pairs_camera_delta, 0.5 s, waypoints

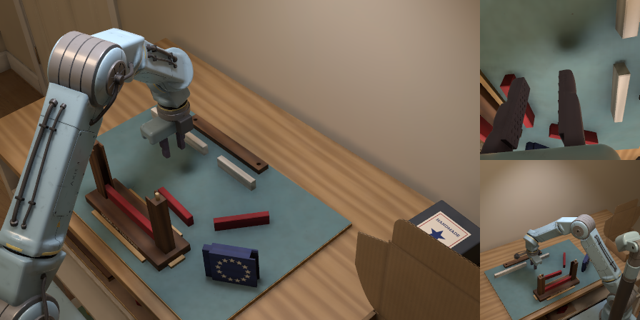R -134 -34 1450, 5 74 67, 75 -47 47, 30. Camera 1026, -6 -74 -67

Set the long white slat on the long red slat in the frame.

position x=+26 y=-64 z=+82 rotation rx=+0.2 ry=+0.2 rz=-0.2
